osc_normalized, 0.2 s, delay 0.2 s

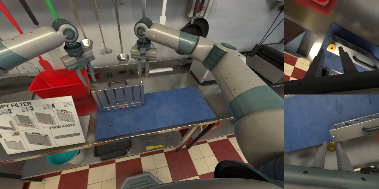R 669 -133 267, 0 -1 -100, 39 92 0, 27. L 650 178 284, 0 0 -100, 57 -82 0, 42. Base. Head -12 49. Camera 135 -14 710, 64 -13 -75, -20 -98 0

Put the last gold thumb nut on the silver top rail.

[-0.001, -0.002, 0.000, 0.000, 0.000, 0.000, 1.00, 0.000, -0.003, 0.001, 0.000, 0.000, 0.000, 0.34, 0.000, 0.000, 0.000, 0.000, 0.000]
